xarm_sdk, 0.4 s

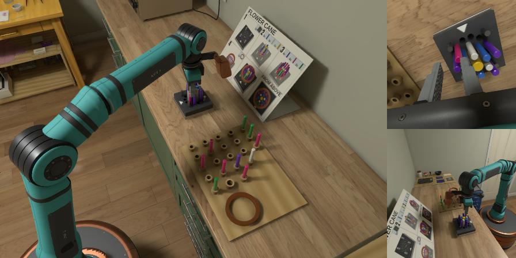R 630 420 125, 0 0 -100, 0 100 0, 28. Camera 444 -363 861, 15 62 -77, 97 -24 0
arm.set_servo_cartesian([629.5, 420.1, 124.7, -179.9, -0.1, -180.0])
arm.set_gripper_position(214)

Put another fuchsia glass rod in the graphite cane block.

arm.set_servo_cartesian([636.5, 325.5, 129.4, -180.0, 0.0, -180.0])
